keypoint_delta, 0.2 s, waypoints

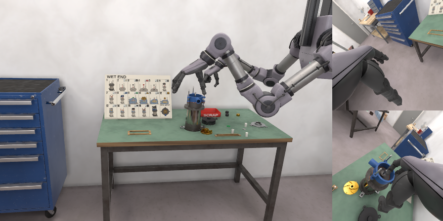R 305 356 1703, 0 100 1, -96 0 -27, 40, tips 15 9 118, 24 84 120, 5 43 74, -11 40 67, -27 38 60. L 106 240 1040, 0 100 0, 98 0 -19, 96, tips 15 12 123, 26 -105 124, 5 -106 125, -16 -106 122, -40 -102 103. Base. Camera 653, 1 30 95, 100 -4 0

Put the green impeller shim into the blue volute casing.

R544537518487499500515499496t500510491i499491489m500500500r500500500l500500501 L500500500500500500500500500t500500500i500500500m500500500 B500500500
